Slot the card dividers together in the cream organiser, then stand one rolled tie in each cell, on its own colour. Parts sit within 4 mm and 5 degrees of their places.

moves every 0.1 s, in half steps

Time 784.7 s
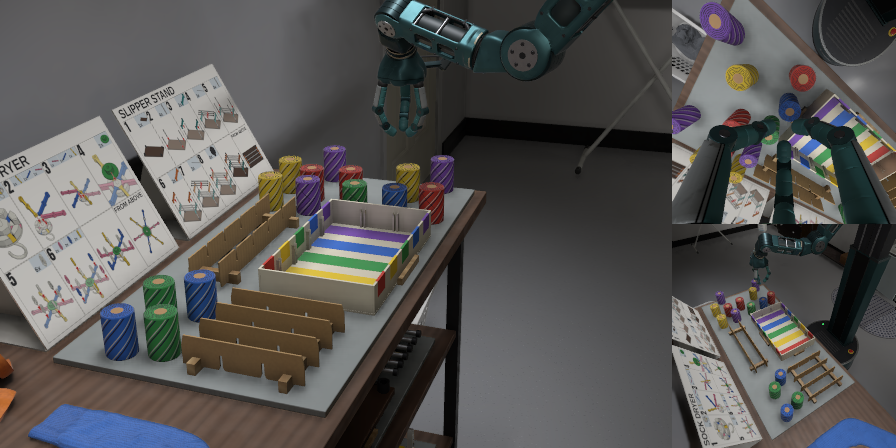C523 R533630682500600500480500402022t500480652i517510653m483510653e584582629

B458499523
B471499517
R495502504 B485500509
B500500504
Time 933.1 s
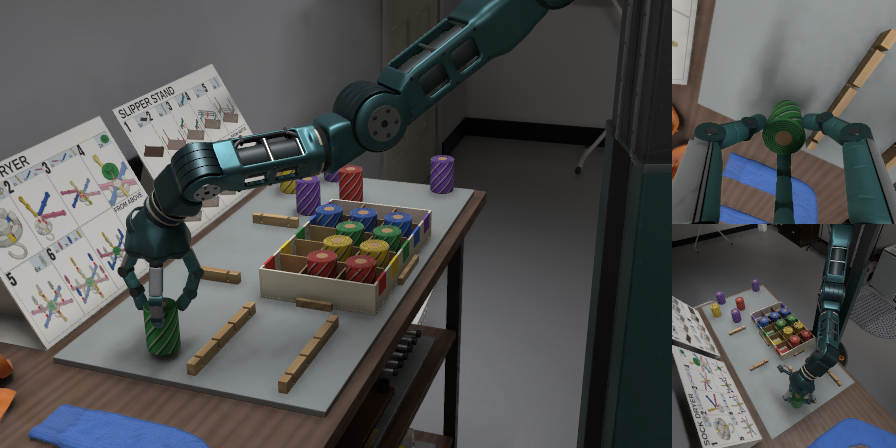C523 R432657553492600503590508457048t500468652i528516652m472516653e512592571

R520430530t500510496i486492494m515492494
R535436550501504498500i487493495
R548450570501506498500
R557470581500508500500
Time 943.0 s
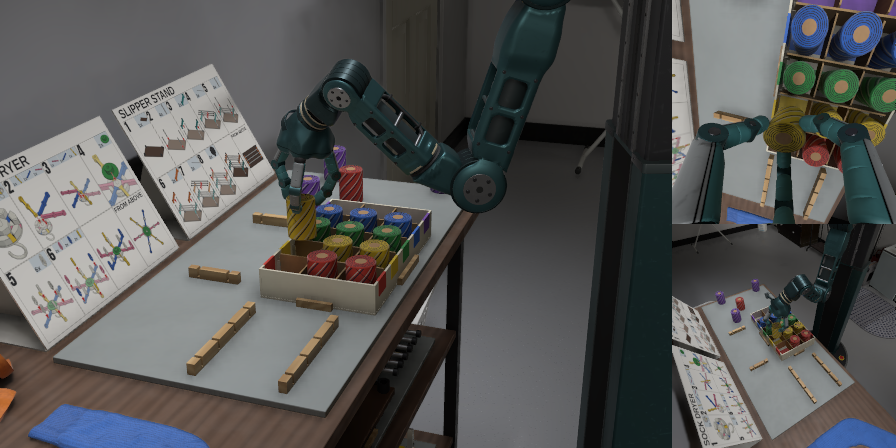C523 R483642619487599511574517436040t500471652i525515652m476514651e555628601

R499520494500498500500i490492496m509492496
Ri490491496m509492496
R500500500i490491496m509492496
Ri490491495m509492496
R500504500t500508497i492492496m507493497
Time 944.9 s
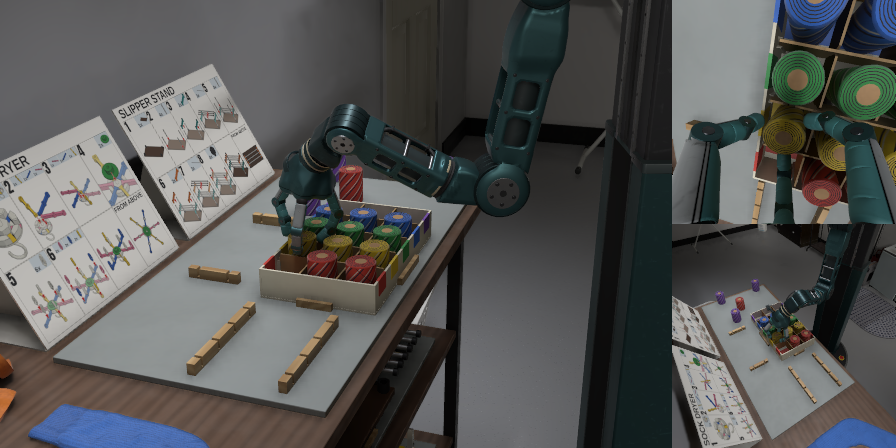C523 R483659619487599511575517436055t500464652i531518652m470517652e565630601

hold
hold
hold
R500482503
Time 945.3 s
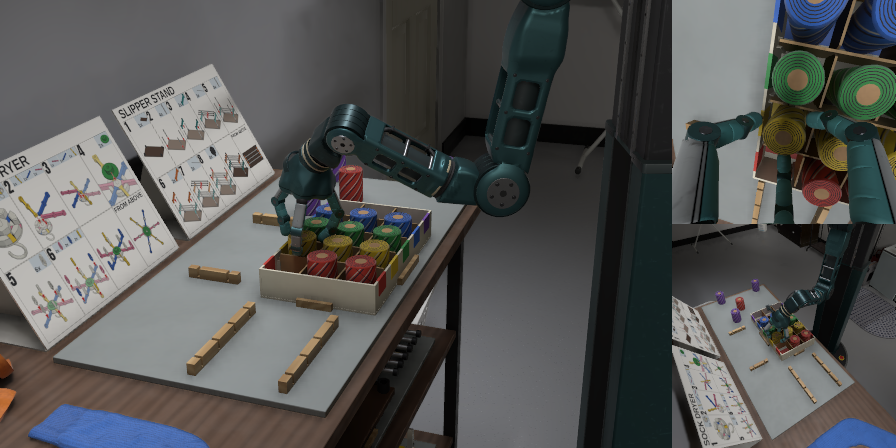C523 R483659619487599512575517436059t500462652i533519652m468519652e565630601

R500462507500502500500
R500446527498508499500
R499440552497512498500
R499454576495518496500
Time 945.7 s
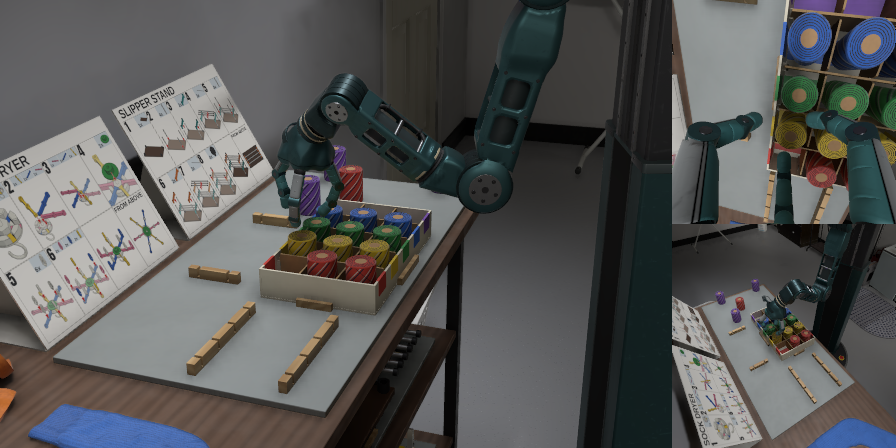C523 R483648627489599511571516431059t500462652i533519652m468519652e558629602

R499474593495522496500
R499492603495524496500
R500504604495524496500
R502508603495524496500
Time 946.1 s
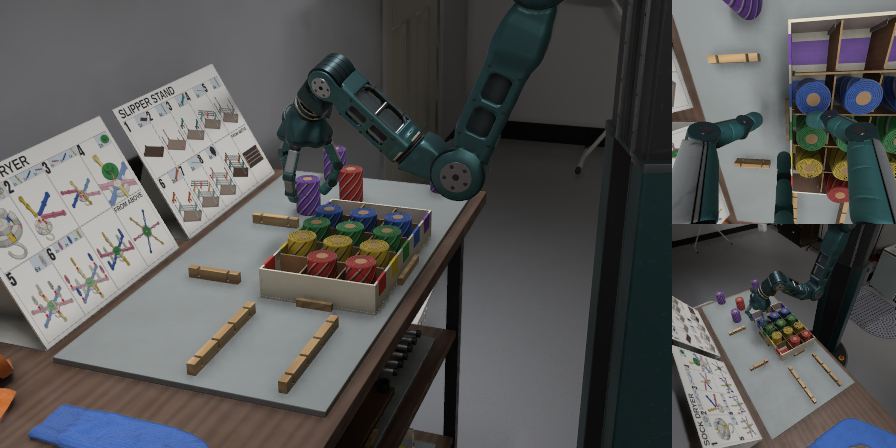C523 R483647649493599508557510419059t500462652i533519652m468519652e550626610

R502510603495524496500
R500512602495524496500
R499512603495524496500
R499510603495524496500
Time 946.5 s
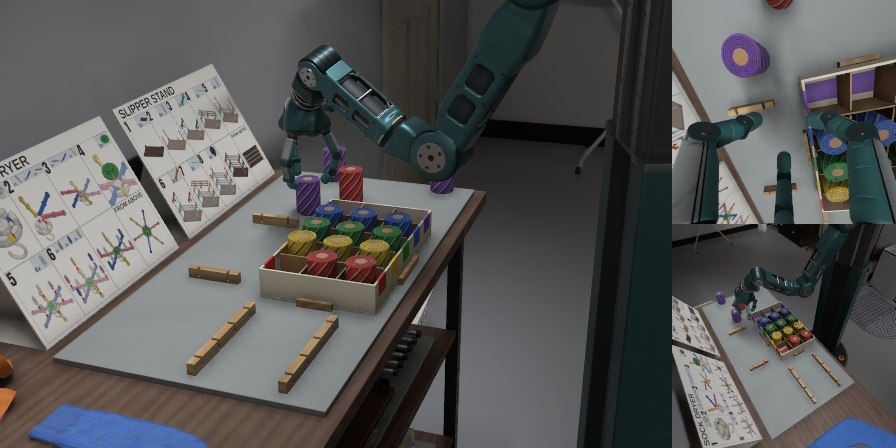C523 R483649669497600504544505410059t500462652i533519652m468519652e544622621

R501510600497522498500
R500510594497522498500
R500508582497520498500
R499506562498514499500
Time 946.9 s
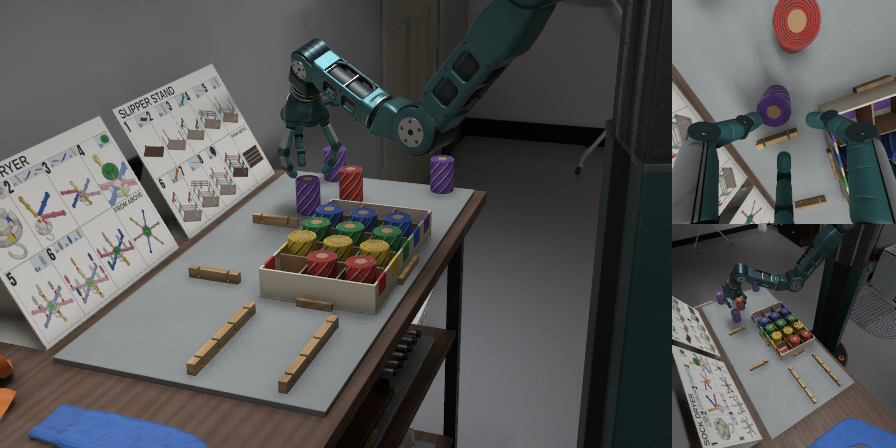C523 R483651691500600500527500404059t500462652i533519652m468519652e537615633

R500504540500508500500
R501502518500504500500
R499500504
hold
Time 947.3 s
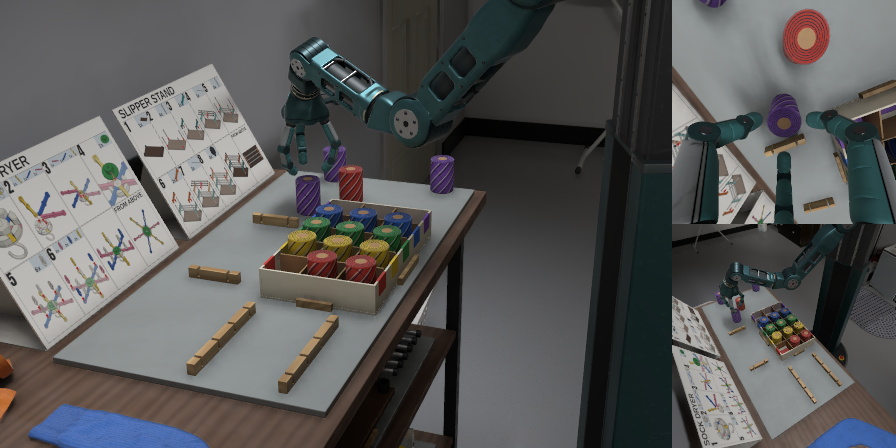C523 R483652695500600500525500403059t500462652i533519652m468519652e536612636

hold
R501514498
R501528498
R500534500
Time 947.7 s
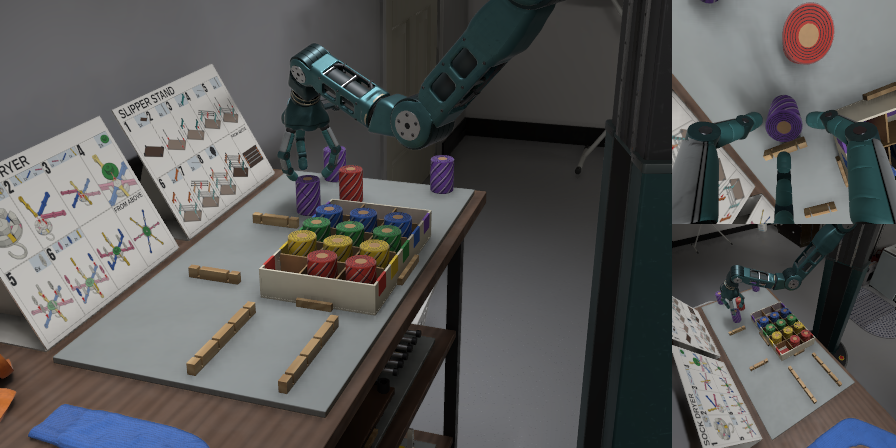C523 R483655694500600500525500403059t500462652i533519652m468519652e537613636

R500534500t500503500i498499500m502499500
R501528498t500505500i493496500m507496500
R501520498t500505500i491495500m508495500
R500510500t500505500i496498500m504498500
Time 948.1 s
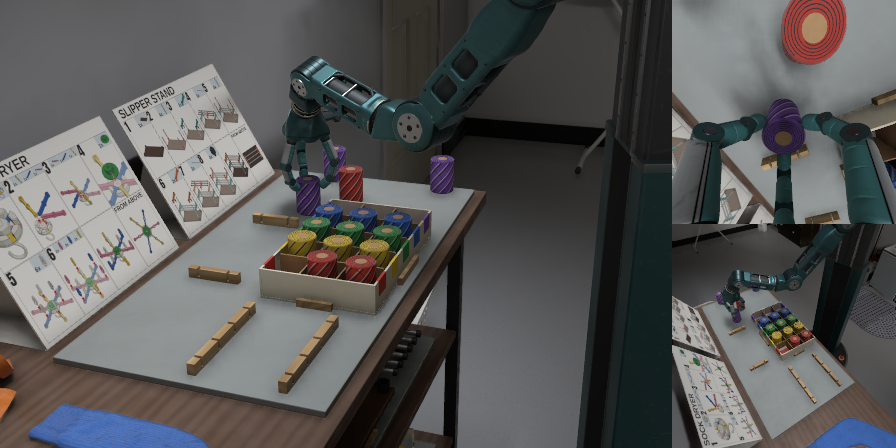C523 R483661694500600500525500403048t500467652i528516652m473516652e537614635

Rt500505500i501500500m499500500
Rt500503499i495497499m504497499
R500500500t500507497i489494496m511494496
R501484498t500510496i484491494m516491494
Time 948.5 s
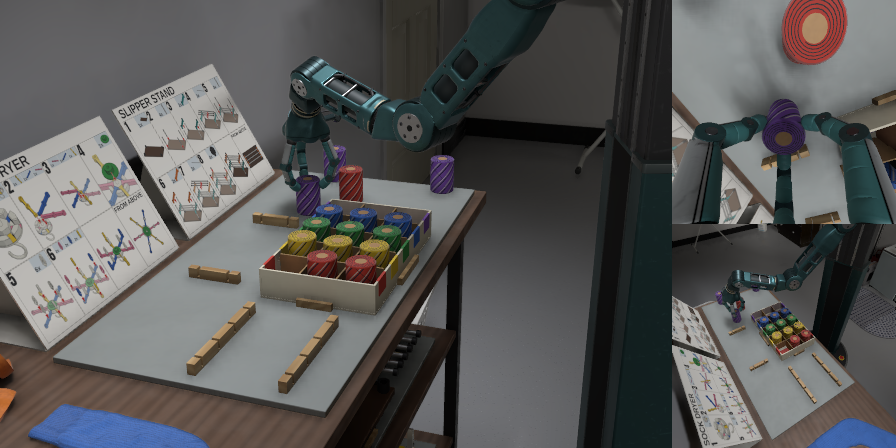C523 R484660694500600500525500403046t500469652i527516652m473515652e537614635

R501464496m514492495
R505440489502504501500i486492495
R513428479500506500500i487493495
R525434459500510500500
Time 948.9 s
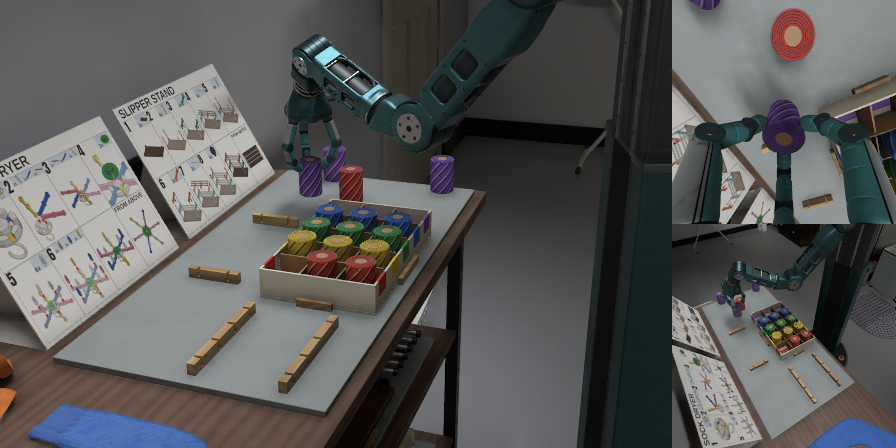C523 R485650692500600500523500403043t500469652i526515652m475515652e537614635

R535450442500516500500
R543476428498520499500
R546494420498520499500
R546504424500518497500
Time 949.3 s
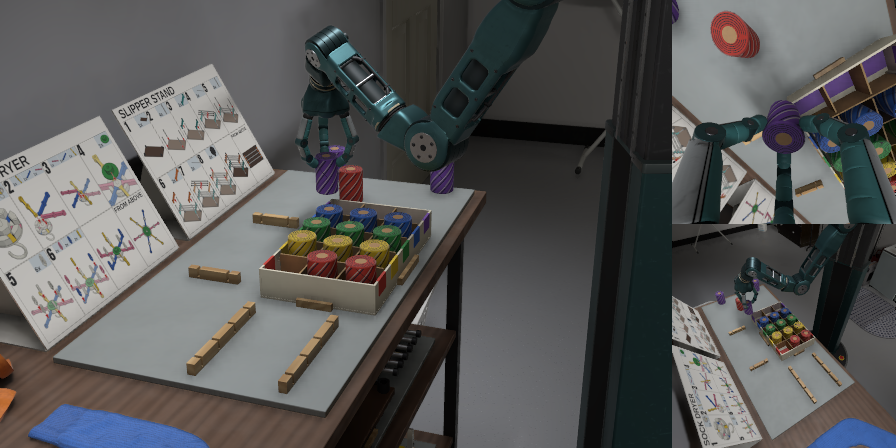C523 R495643675499600501508501400042t500469652i525514651m476514652e542619626

R541508434500518497500
R531508451498514499500
R520506470498508499500
R509504484498504499500
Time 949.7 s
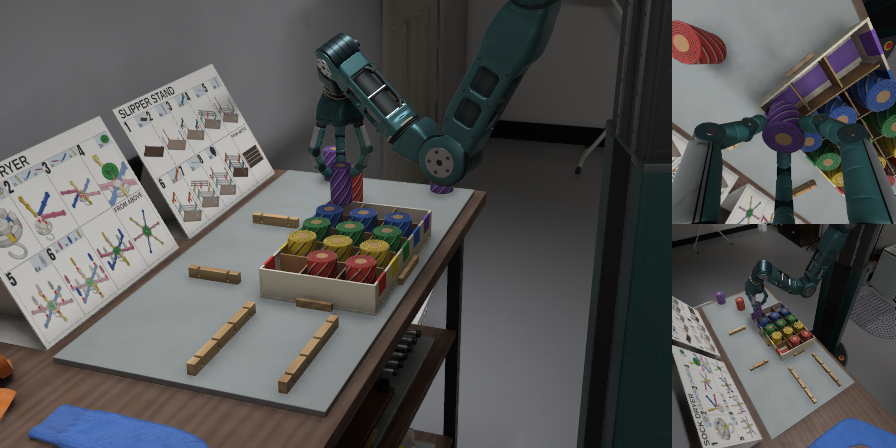C523 R501644666500600501499501400041t500469652i524514651m476514651e547624620

hold
R500500500
hold
R500502500t500508498i492494497m508495497
R500520500t500506498i494496498m505496498
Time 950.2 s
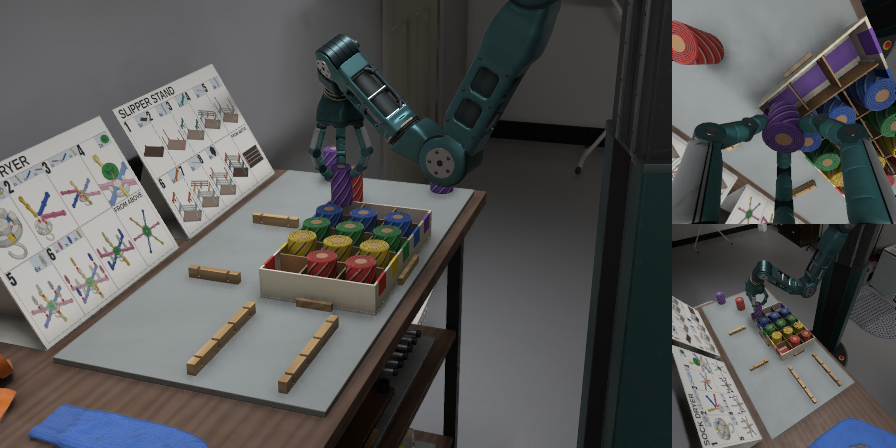C523 R501645666500600500499500400041t500469652i524514651m477514651e547624619

R501540498t500505499i496497499m503497499
R501556498t500504499i497497499m502498499
R500560500i498497499m501498499
R500548500t500503499i498497499m501498499
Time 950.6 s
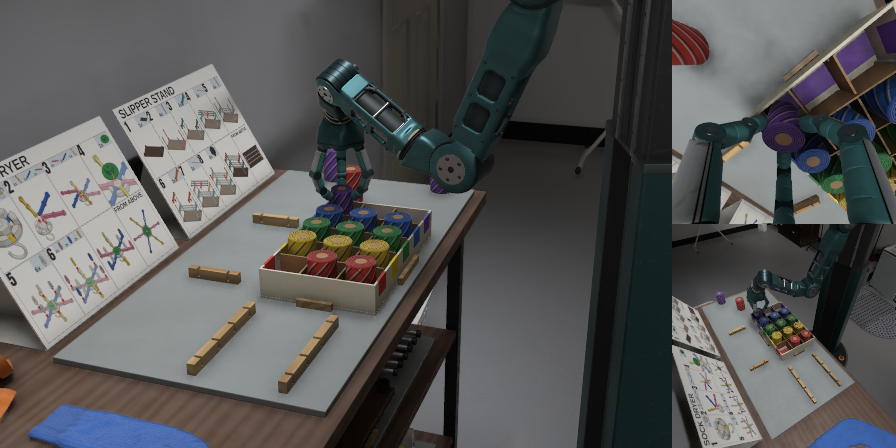C523 R501657665500600500499500400042t500469652i525514652m476514652e552626617

R500530500t500502499i499498499m501498499
R500514500t500501500i499499500m501499500
R500504500t500499500i499500500m501500500
Rt500499500i501500500m499500500
Rt500498500i501501500m499501500
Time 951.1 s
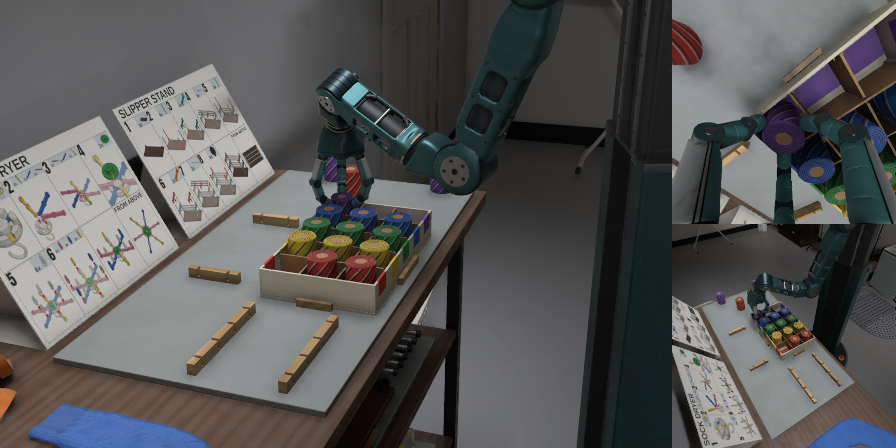C523 R501660665500600500499500400045t500467652i526515652m474515652e553626616

Rt500498500i502501500m498501500
Rt500495500i506503500m494504500
hold
hold
